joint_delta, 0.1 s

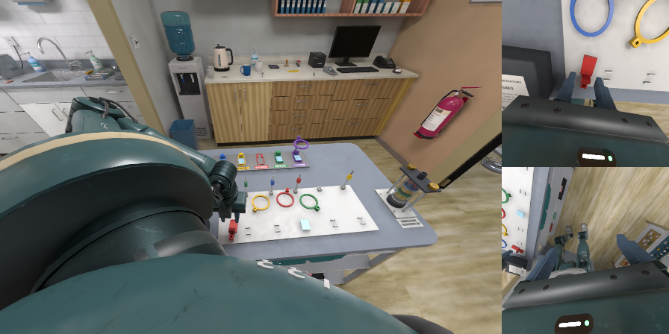R joints 134 56 -105 118 -59 98 -119, 351 -224 409, 0 0 -100, 0 -100 0, 110. L joints 26 87 -65 138 -122 67 100, 232 315 78, -1 -1 -100, 68 -73 0, 36. Torso joints 483. Base. Head 46 44. Camera 86 59 595, 50 52 -69, 72 -69 0

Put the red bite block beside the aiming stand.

L478462482504446510541500 B500500500
